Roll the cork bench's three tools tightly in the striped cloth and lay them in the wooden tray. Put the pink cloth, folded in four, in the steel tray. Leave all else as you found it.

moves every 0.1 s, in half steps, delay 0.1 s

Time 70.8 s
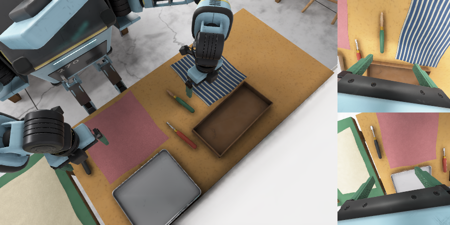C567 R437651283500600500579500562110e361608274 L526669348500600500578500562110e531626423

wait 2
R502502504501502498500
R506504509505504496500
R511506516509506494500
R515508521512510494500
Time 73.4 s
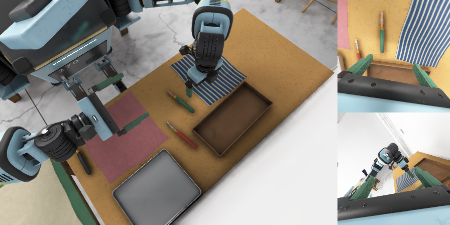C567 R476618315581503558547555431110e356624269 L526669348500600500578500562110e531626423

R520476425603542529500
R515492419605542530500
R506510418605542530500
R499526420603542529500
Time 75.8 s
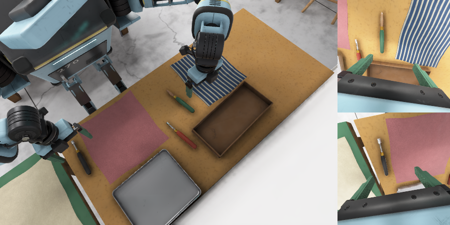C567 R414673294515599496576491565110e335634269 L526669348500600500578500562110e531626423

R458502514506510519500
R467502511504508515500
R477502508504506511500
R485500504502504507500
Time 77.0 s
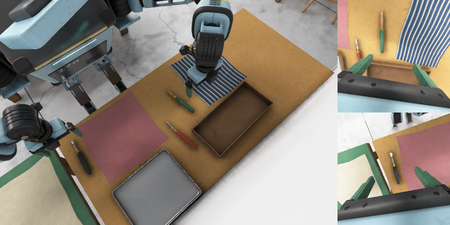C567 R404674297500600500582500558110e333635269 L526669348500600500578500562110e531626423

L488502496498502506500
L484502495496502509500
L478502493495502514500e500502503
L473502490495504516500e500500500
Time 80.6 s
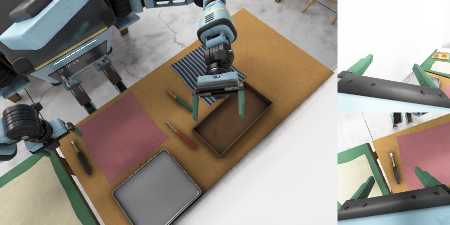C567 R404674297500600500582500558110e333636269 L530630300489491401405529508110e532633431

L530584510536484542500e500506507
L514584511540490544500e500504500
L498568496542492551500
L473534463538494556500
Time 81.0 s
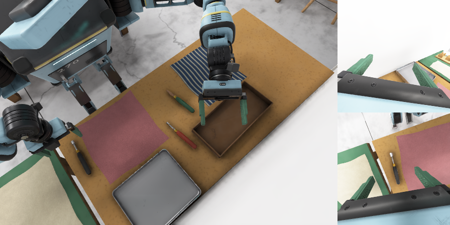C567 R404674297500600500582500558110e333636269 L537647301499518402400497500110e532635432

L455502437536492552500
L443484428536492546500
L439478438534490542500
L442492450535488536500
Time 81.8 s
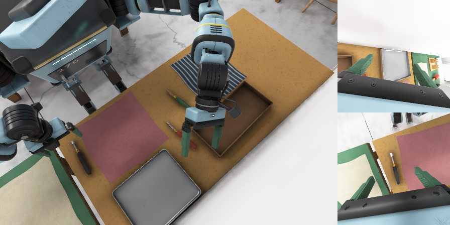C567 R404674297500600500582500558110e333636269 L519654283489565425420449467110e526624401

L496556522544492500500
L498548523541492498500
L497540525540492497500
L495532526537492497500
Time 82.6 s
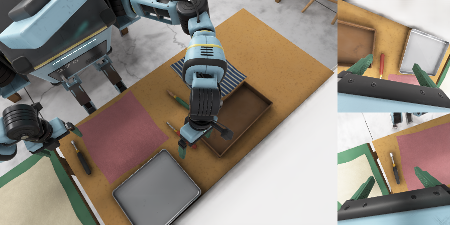C567 R404674297500600500582500558110e333636269 L517672292496596473427479435110e517620384

L495508521522494497500
L497504518520496497500
L498502516517496497500
L498500513514496498500
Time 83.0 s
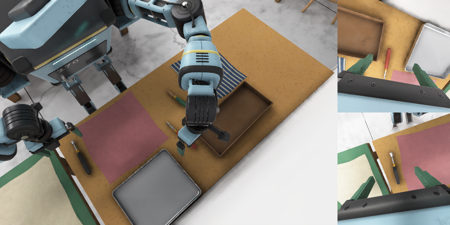C567 R404674297500600500582500558110e333636269 L516674297498599490430492429110e513619379

L497500510511496498500
L497500508508498499500
L498500506506498499500
hold
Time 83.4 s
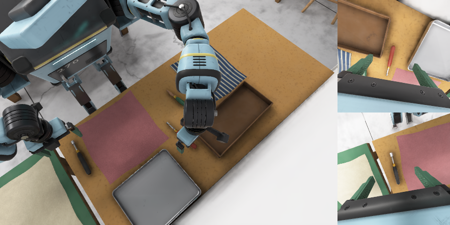C567 R404674297500600500582500558110e333636269 L516674299500600499431499427110e511619377

hold
R507512490500500500480 L492510507500500500479
R513522482500500500460 L487522515500500500460
R517528477499502502463 L487528518500500500464
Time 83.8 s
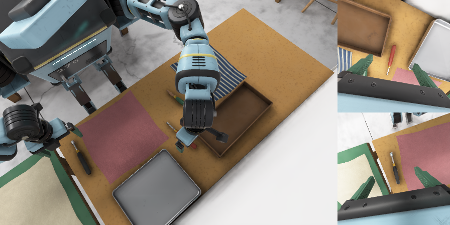C567 R404675296500600500582500558106e333636269 L515674300500600500432500427103e512619377

R517528477499502502460 L487528518500500500460
R515532479500500500471 L484528518500500500471
R515538479500500500477 L484534518502498501474
R512550484 L488548513
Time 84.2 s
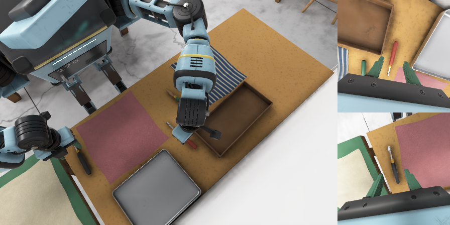C567 R408681291500600500582500557049e335639269 L512680304500600500432500427046e515621381

R508560489 L493560510500500500500
R504560495 L495564506e506522502
R501554498 L498558503
R498540499e496512502 L498542499
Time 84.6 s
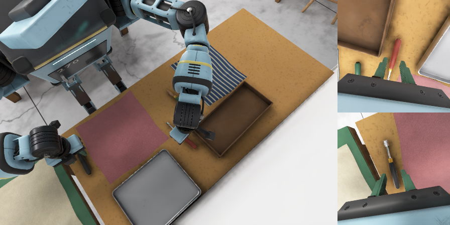C567 R410693289499600500582500557040e336645269 L510692306500600500432500426034e517626382

R500524500 L498526499
R500510500 L500512500
hold
hold
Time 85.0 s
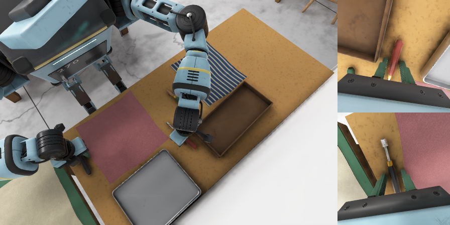C567 R410699289499600500582500557040e335647269 L510699306500600500432500426034e517629381

hold
R500504500 L500502500
R500508500 L500506500
L500506500
hold
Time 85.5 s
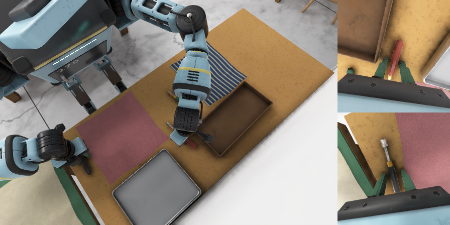C567 R410699289500600500582500557040e335648269 L510699306500600500432500426034e517629381

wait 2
R500506500 L500506500
R500508500 L500508500
L500510500
hold
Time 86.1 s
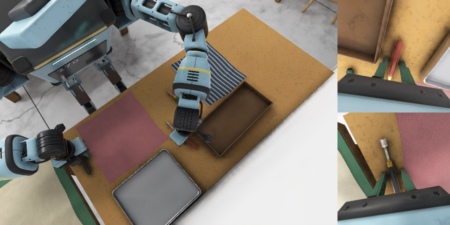C567 R410700289500600500582500557040e335648270 L510700306500600499432500426034e517629381

hold
R498508499500500503484 L500508500503500500487
R500506497500500503469 L499506502503500500475
R500504497
L500504503
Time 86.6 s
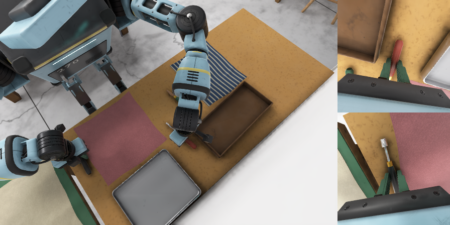C567 R410700289500600500582500557017e335648270 L509700306500600499432499426017e517629381

L502504501
R499502502
L502502501
R498496499 L503496502
R496464499 L506464505
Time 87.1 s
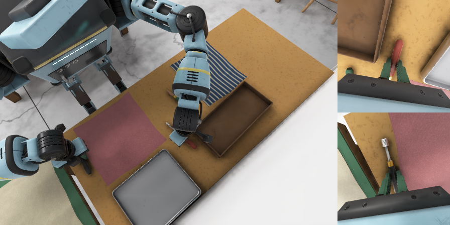C567 R410699289499600500582500557017e335648269 L509699306500600500432500426017e517629381

R490430500 L509432512500502500500
R463422500500498500500 L526432539500504500500e520462544
R435432497 L546454569500506500500e535470568
R416442495500496500500 L557470584500508500500e540480587
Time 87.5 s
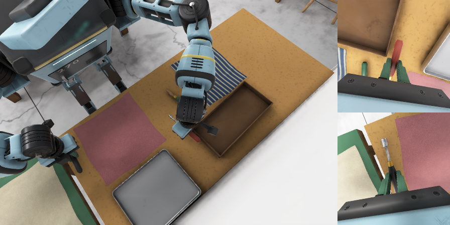C567 R404686288500600500582500558017e332643270 L514688312500600500431500428017e519624386

R415452494 L558476590500510500500e537486592
R445472497 L560480591502510501500e531492593
R481490499 L560480591502510501500
R500500500 L562482588502510501500
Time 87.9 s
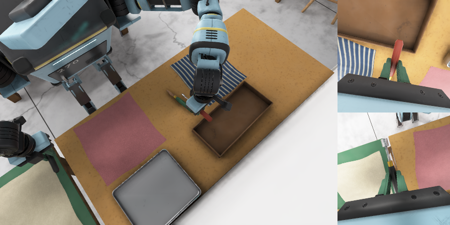C567 R390678288500600499581500559017e316638275 L526683331500600500426500433017e527621405

L561484590502510501500
L561480590500510500500e509500586
L555480583500508500500
L534490552
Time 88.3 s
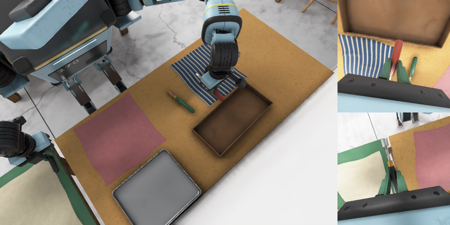C567 R390678288499600500581501559017e316638275 L539679351500600500421500439017e531621425

L511498518
hold
hold
L500500500
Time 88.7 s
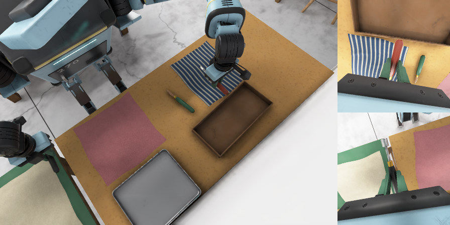C567 R390678287499600500581501559017e316638275 L542678355500600500420500439017e531622431

hold
L491512513
L473532540
L460548558500498500500
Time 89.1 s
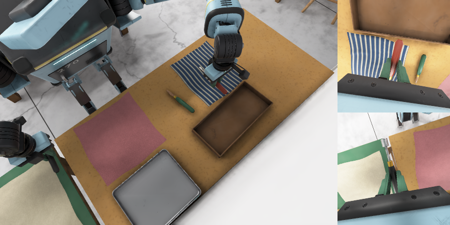C567 R391678287499600500581501559017e316638275 L541680357500600500421500439017e531622432

L457552562500496500500
L464554553e495522551
L474556538e495514534
L485550521e498512516
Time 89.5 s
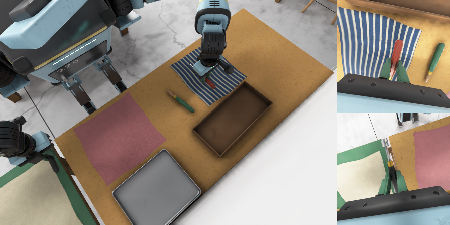C567 R391678288499600500581501559017e316638275 L533691369500600500422500438017e530628444

L494540508500498500500
L499526502500498500510
L500510500
L500500500
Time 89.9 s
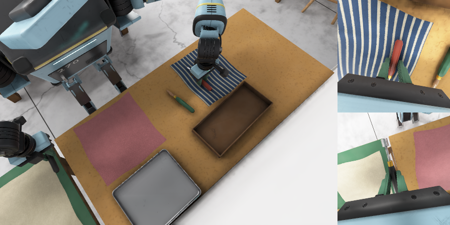C567 R391678288499600500581501559017e316638275 L531699371500600500422500437027e530630446

hold
hold
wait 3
L500468497
L496438492500500500504
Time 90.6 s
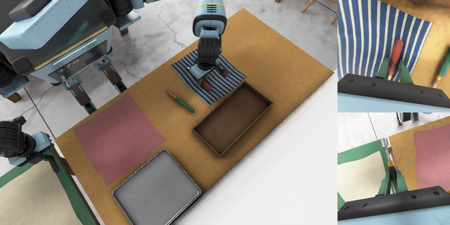C567 R391678288499600500581501559017e316638275 L531699371500600500422500437027e530630446

L485436469500496500500
L476450445500492500508
L469462427500490500500
L467468421500490500505e502470420
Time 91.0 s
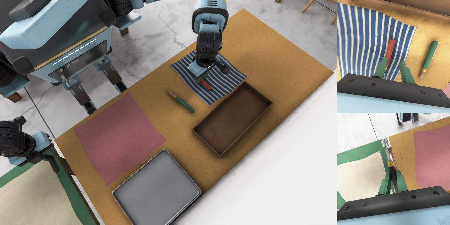C567 R390678288499600499581501559017e316638275 L528687365500600500424500435035e531626441

L467470421500488500500e496464418
L465470422500488500505
L464472421500490500500
L467474426500490500500
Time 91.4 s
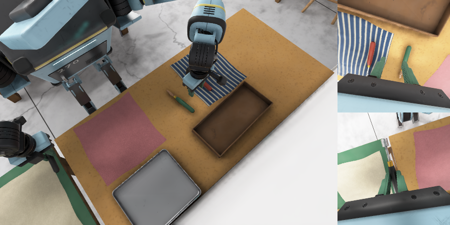C567 R391678288499600500581501559017e316638275 L521680348500600500430500429045e530620423

L479482455
L492494484
hold
hold
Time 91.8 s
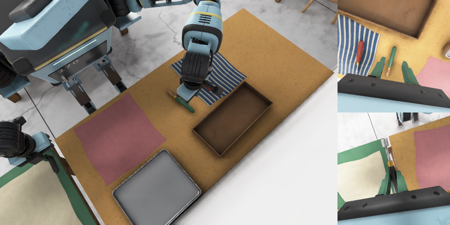C567 R390678287499600500581501559017e316638275 L516676337500600501433501426045e528617413

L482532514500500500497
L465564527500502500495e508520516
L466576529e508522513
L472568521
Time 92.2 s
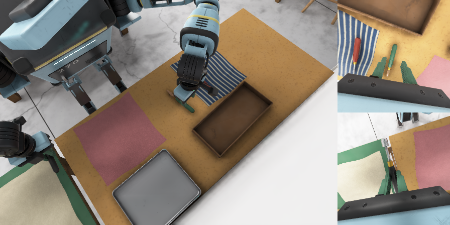C567 R390678288499600500581501559017e316638275 L513683340500600501433500426040e529620414

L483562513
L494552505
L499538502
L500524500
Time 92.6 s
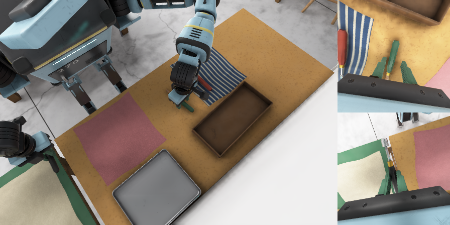C567 R391678288499600500581501559017e316638275 L509696343500600501432500426040e530625415

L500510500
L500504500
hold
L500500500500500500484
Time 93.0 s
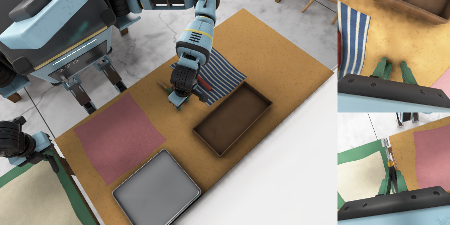C567 R391678288499600500581501559017e316638275 L509699343500600500432500426040e530627414

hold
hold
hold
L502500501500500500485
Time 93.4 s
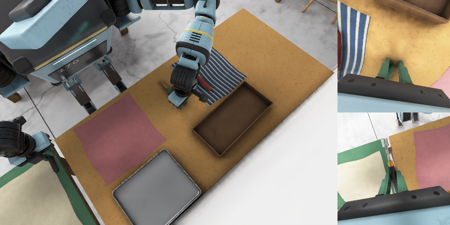C567 R391678288499600500581501559017e316638275 L509699343500600500432500426024e530627414

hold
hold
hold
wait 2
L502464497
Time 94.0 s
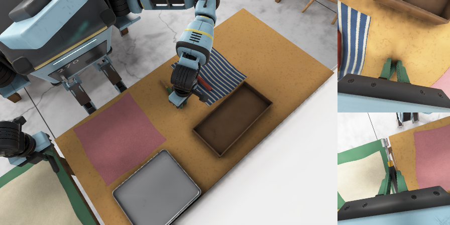C567 R391678288499600500581501559017e316638275 L509699343500600500432500426017e530627414

L509428492500502500500e495466504
L529420477500510500500e492462494
L553432462500516500500e492474484
L568442451500520500500e490482470
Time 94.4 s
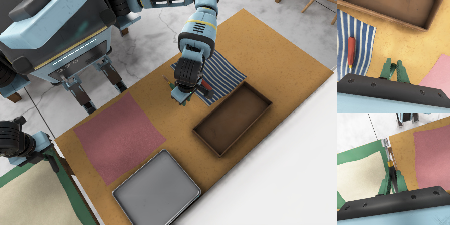C567 R390678288499600500581501559017e316638275 L513686340500600500429500430017e530621415

L570450449500520500500
L544470468500514500500
hold
hold
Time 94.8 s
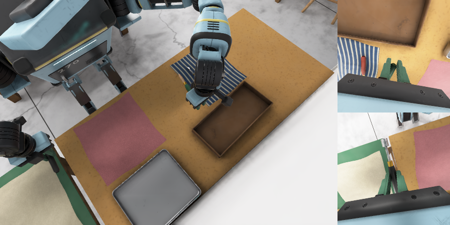C567 R391678287499600500581501559017e316638275 L525677332500600500421500439017e528619408

hold
hold
B500502500
B500505500
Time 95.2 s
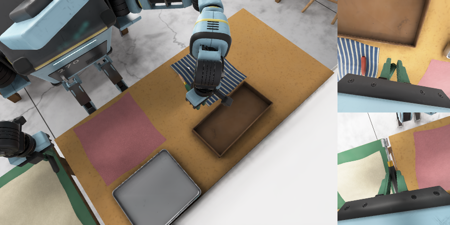C567 R391678288499600500581501559017e316638275 L525677332500600500421500439017e528619408

B500509500
B499512500
B499515501
B499519501
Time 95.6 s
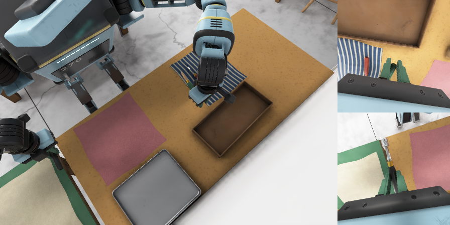C567 R394678290499600500581501559017e318638277 L528678334500600500421500438017e530619410

B499522500
B499525500
L502500501 B499528501
B499530501
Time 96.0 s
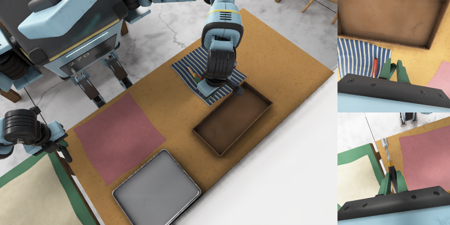C567 R401678297499600500581501559017e326638283 L535678341500600500421500438017e537619417

B498532501
B498534501
B498536501
B498537501
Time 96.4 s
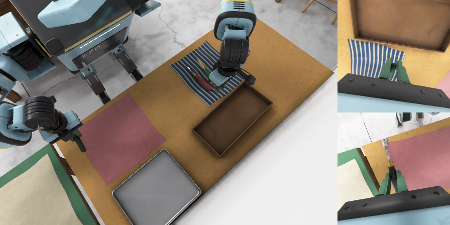C567 R412678306499600500581501559017e336638292 L546677351500600500422500438017e547619426

B498538501
B499539501
B499539501
B498539501
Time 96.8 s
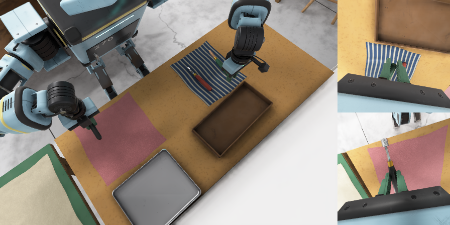C567 R425678317499600500580501559017e349638302 L559677362500600500422500438017e560619437

B498539501
B498539500
B498538500
B498536501
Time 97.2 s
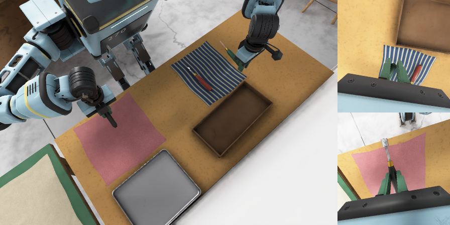C567 R438678328499600500580501560017e362638313 L572678374500600500422500438017e573619449

B498535501
R498500499 B499533501
B499531501
B499528501
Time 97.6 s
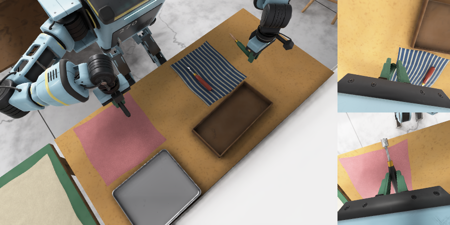C567 R450678338499600499580501560017e374638323 L583677384500600500422500437017e584619459

B499526501
B499523500
B499520500
B499517500
